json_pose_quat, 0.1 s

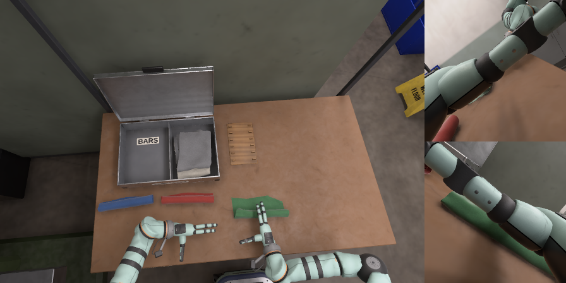R 504 -6 847, 46 19 -87, 89 -13 44, 81, tips 103 3 28, 22 120 82, 3 129 85. L 484 230 875, -18 -50 -85, -15 87 -47, 81, tips 103 -4 28, 23 -121 81, 4 -129 85. Base. Camera 489 180 1891, 34 -4 -94, -9 -100 0
{"right": {"position": [0.504, -0.006, 0.847], "rotation": [0.089, 0.711, 0.655, 0.241], "gripper": 0.081, "thumb": [0.103, 0.003, 0.028], "index": [0.022, 0.120, 0.082], "middle": [0.003, 0.129, 0.085]}, "left": {"position": [0.484, 0.230, 0.875], "rotation": [0.108, 0.050, -0.960, 0.252], "gripper": 0.081, "thumb": [0.103, -0.004, 0.028], "index": [0.023, -0.121, 0.081], "middle": [0.004, -0.129, 0.085]}, "base": [0.000, 0.000, 0.000]}

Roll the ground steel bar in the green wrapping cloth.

{"right": {"position": [0.483, -0.005, 0.843], "rotation": [0.089, 0.711, 0.655, 0.240]}, "left": {"index": [0.023, -0.120, 0.081], "middle": [0.004, -0.129, 0.086]}}
